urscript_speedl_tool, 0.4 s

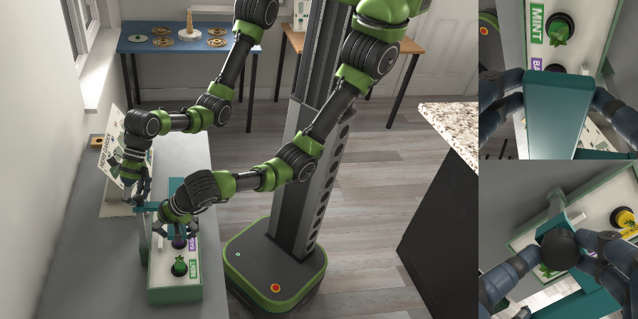R -253 812 773, 0 100 1, 34 0 94, 25, tips 0 -22 145, 12 21 146, -12 19 147. L -127 852 680, -3 98 20, -99 0 -14, 51, tips 0 34 145, 12 -34 146, -12 -34 147. Base. Camera 1916, 4 64 77, 100 -6 0

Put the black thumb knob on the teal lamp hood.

speedl(in_tool([0.000, 0.002, 0.001, 0.05, 0.14, -1.34]), a=5) # right
rq_move(195) # right
set_thumb([0.000, -0.004, 0.000]) # right
set_index([0.000, 0.006, 0.000]) # right
set_middle([0.000, 0.006, 0.000]) # right
speedl(in_tool([0.000, 0.000, 0.000, 0.00, 0.00, 0.00]), a=5) # left
rq_move(182) # left
set_thumb([0.000, 0.000, 0.000]) # left
set_index([0.000, 0.000, 0.000]) # left
set_middle([0.000, 0.000, 0.000]) # left
set_base([0.000, 0.000, 0.000])
